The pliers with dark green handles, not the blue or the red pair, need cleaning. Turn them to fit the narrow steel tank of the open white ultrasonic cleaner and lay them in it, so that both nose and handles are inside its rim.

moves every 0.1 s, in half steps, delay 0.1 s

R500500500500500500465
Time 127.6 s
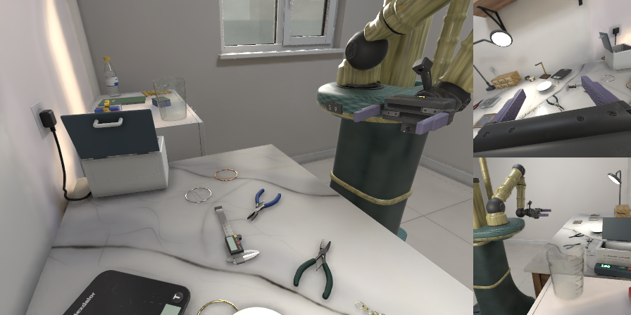C526 R567536363414507450450508586109e621455379

R497502496502500498500
R492508491504498497500
R487516484507496495500
R479524478512492489500
R472530473515488485500
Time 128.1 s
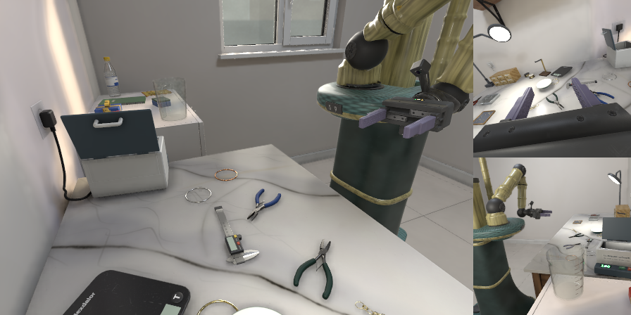C526 R564539360416513448448505585075e616455378

R466538472519486482500
R466542472522484479500
R466546470524482479500
R468546472524482479500
R468546472524484477500
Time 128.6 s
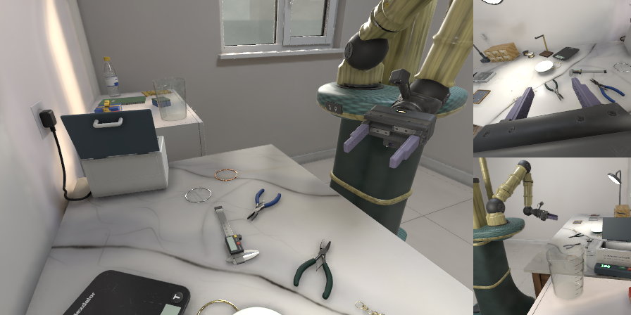C526 R555551352429539442436499577075e600451378

R470546473524484477500
R471546477524484477500
R474546481524484477500
R474544483524482479500
R475542485524482479500
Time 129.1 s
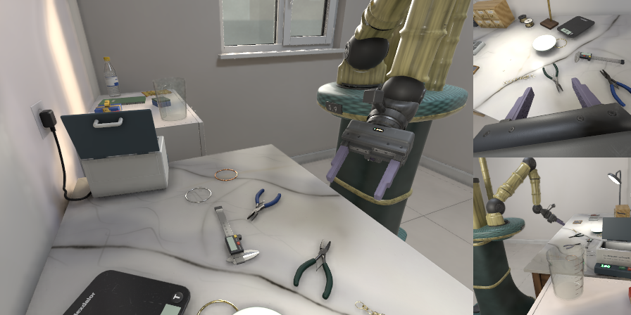C526 R547565345450567445424496564075e583448382

R477540488524484477500e429498520
R480538490524484477500e421502524
R478536492522484479500e423506525
R481532496521486482500e433510523
R485526499517488484500e445510519
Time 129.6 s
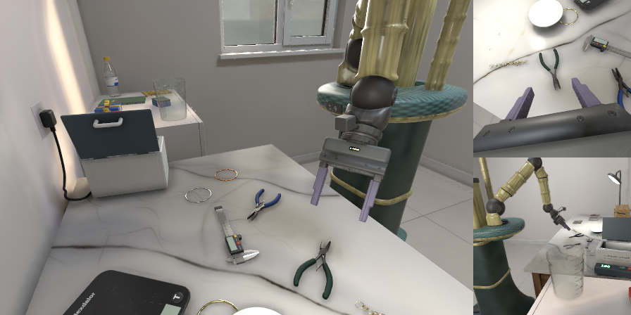C526 R541574343470585456415498553075e564449387

R490518500512492487500e458508514
R494512499508494490500e471506510
R496506499e485504505
Re494502503
R500498500500500500500
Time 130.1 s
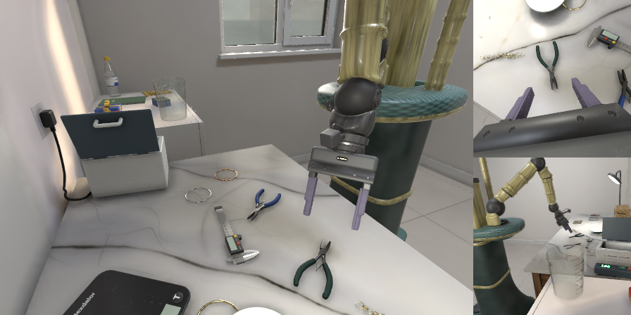C526 R540577343477588459413500549075e557451389

hold
R500498500500500500483
R500506498
R497514494500500500471
R493524487e480524490
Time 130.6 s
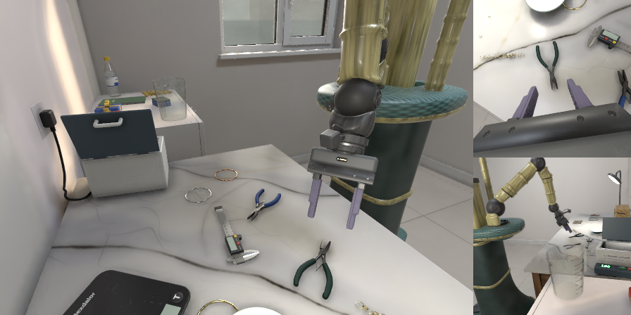C526 R539579342477588459413500549040e557452388

R491536483e469536488
R488540482e467542488
R488542482e469544488
R493534483e474538491
R494526489e480528494
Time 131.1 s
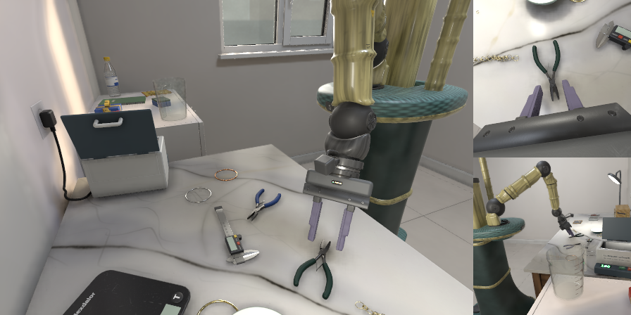C526 R537588337477588459413500549040e549462385

R497514494e487516498
hold
R500500500
R500500500500502500460
hold
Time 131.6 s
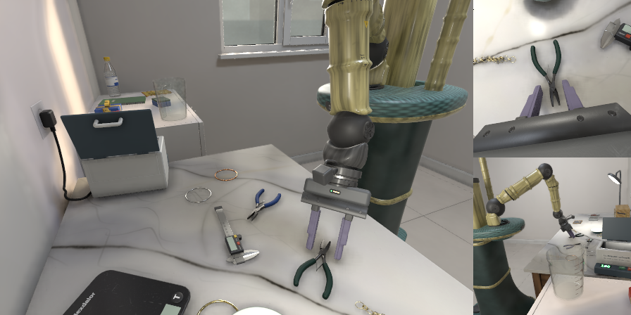C526 R536590336477588459413500550036e548464385

hold
hold
hold
hold
hold
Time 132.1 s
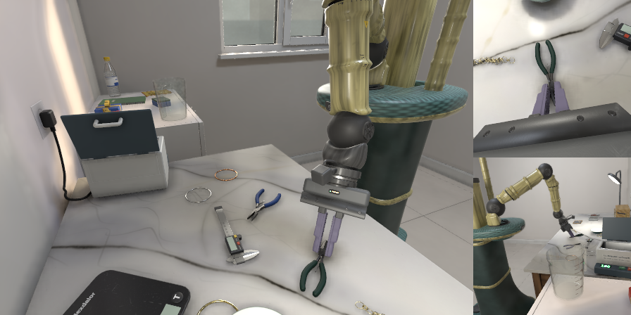C526 R536590337476588460414500550011e548464385

R502500500
hold
R502500498
R504492497
R498482500
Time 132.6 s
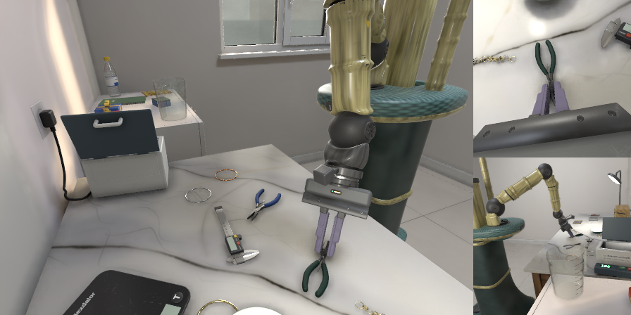C526 R537590336477588460413500550011e549464385

R493466507e491474524
R491452514e483462540
R485438525500502500500e491450547
R481430538500506500500e502438553
R474428554500510500500e507432558
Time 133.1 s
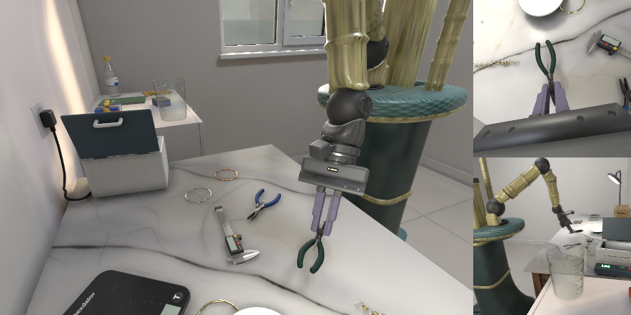C526 R533574343475588460415500552011e547452395

R466434568500514498500e508436564
R460440577500516500500e505442566
R457446582500518500500
R453454585500518500500
R450460585500518500500
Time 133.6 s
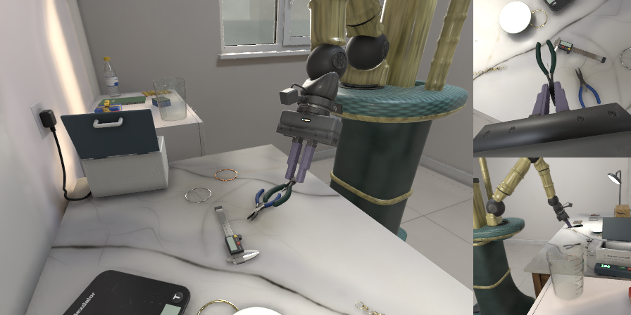C526 R521560365470588464424500565011e547437413

R447466584500518500500e488470576
R445468584500518500500e485476578
R441472585500518500500
R439476583500518500500
R437480582500516500500
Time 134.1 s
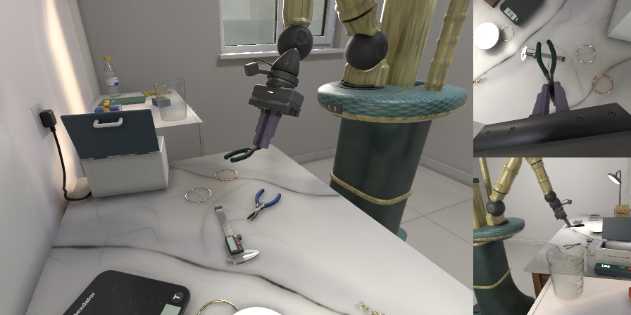C526 R507553385465588469435500576011e544431432

R432480581500516500500
R428484579500518500500
R425486576500518500500e487502545
R422490570500518500500
R417492567500518502500
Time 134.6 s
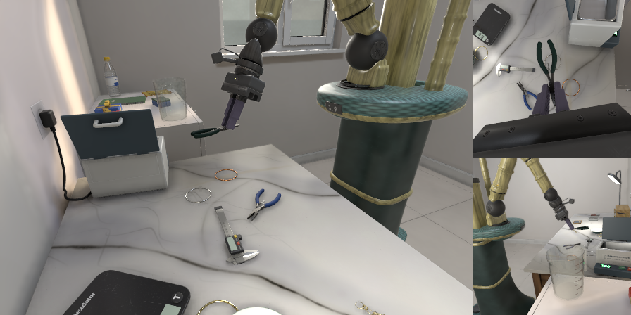C526 R485549407461589476449501586011e541430444

R414496560500518502500
R408498551500518500500
R404502541500518500500
R400506530500518502500
R399510514500518502500
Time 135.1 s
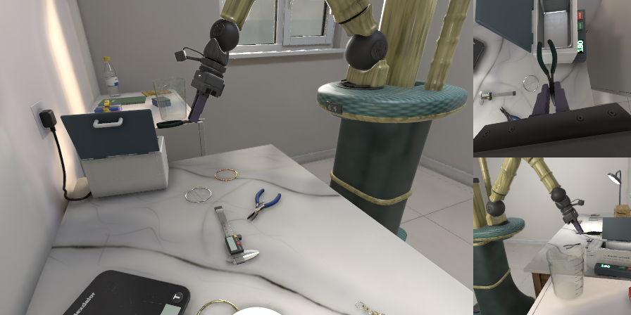C526 R462549417457589482463501593011e534436440

R396512500500518500500
R401512485500516500500
R409514473500514502500
R424514466500512502500
R440512467500508502500e475556458
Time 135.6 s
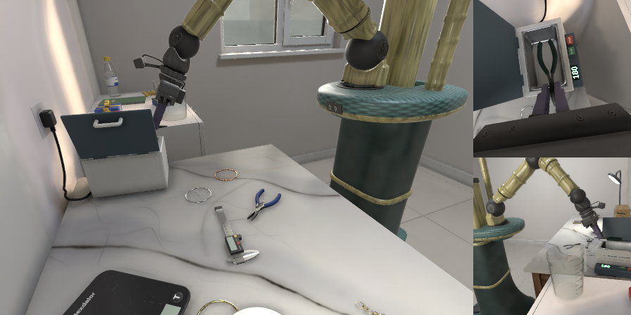C526 R437553413456589488476501597011e525453421

R456508474e481542477
R470506483e486530489
R486504489e493516493
R496500493e497506496
Re500500498
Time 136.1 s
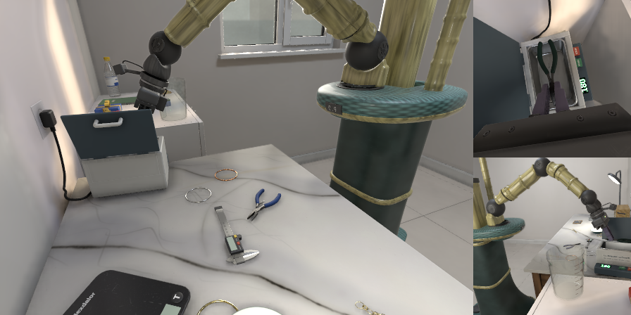C526 R430555408455589489477501597011e522461417

hold
hold
R500506500
R500514502500498500500
R498528502500496500500
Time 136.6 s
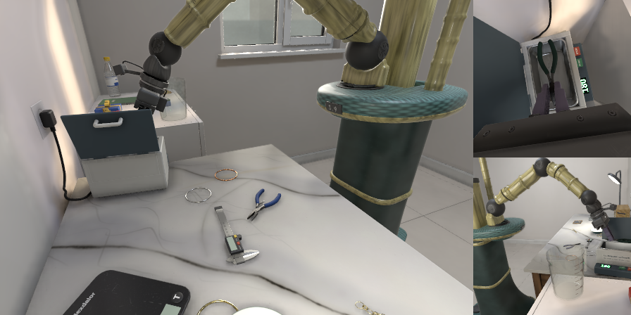C526 R430556408455589488477501597011e521461417

R498540502500494500500
R500548502500494500500
R500552502
R500550500
R500544500
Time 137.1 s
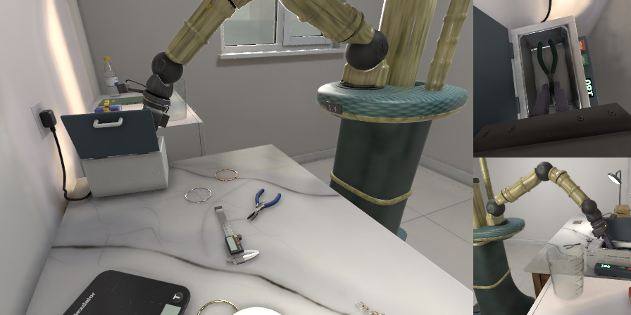C526 R429570408456589487473501596011e516468419

R500534500
R502524500
R502514500
hold
R500500502
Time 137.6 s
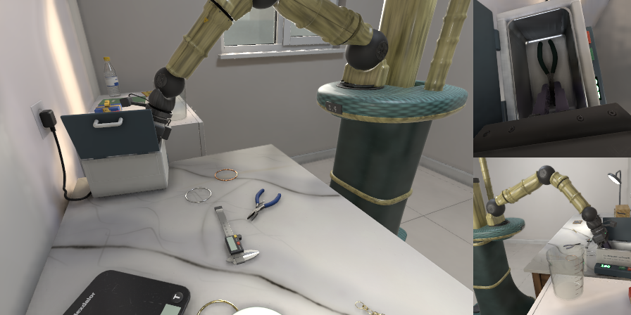C526 R429575408456589487473501596011e514472420

hold
hold
hold
R500498500500500500513
hold
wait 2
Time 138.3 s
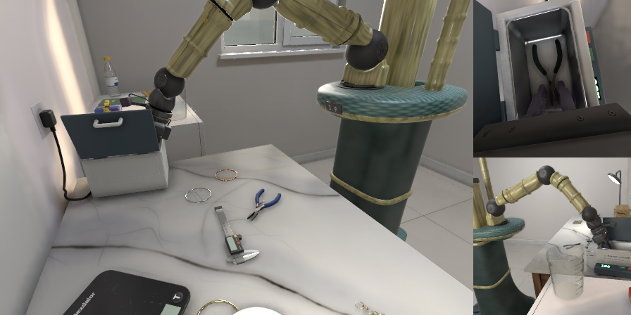C526 R429575408456589487473501596024e514472420

R500498500
R500490500
R502478500
R502464502
R502450502e515468503
R504436501
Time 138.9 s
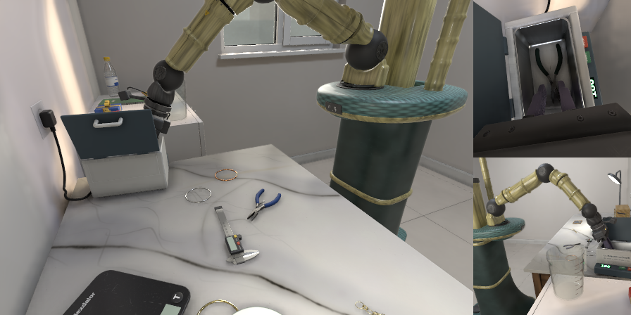C526 R429568408456589487473501596024e516467420

R509422504
R517412505
R530414506
R553426512
R573442518
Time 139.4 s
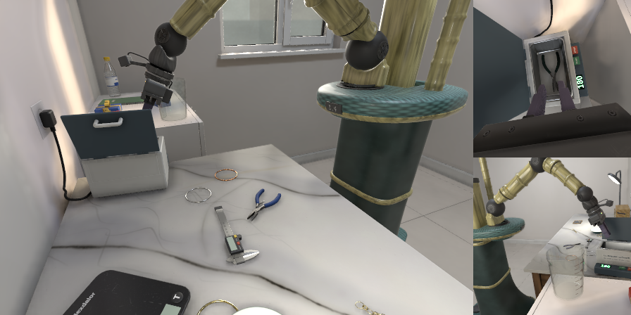C526 R437547411456589487473501596024e527451421

R576460522
R572474523
R561484521
R548488517
R533490512
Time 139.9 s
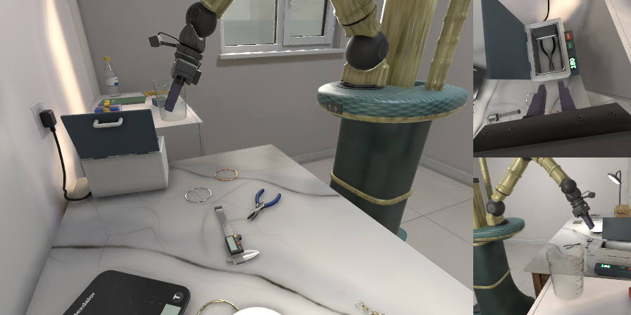C526 R455539417456589487473501596024e539436427

R522494508
R511496504
hold
hold
hold
hold
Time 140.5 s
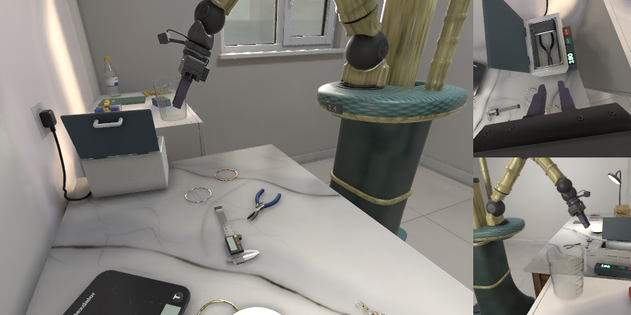C526 R457539417456589487473501596024e541434428

hold
hold
hold
hold
hold
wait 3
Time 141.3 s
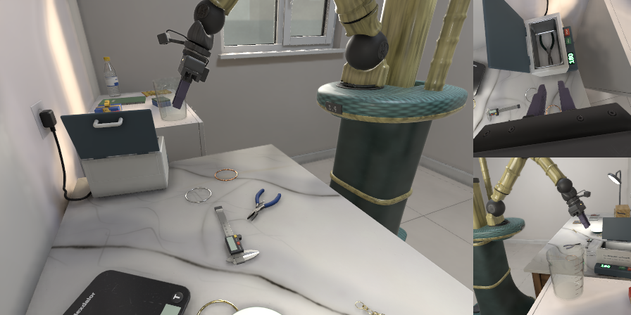C526 R458539417456589487473501596024e541434427

R500500500
R500500502
hold
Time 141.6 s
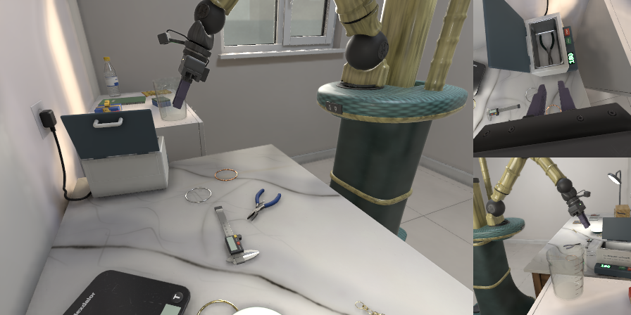C526 R458539417456589487473501596024e541434427

hold
hold
R500500500
hold
R500500498
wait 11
R500500498
done
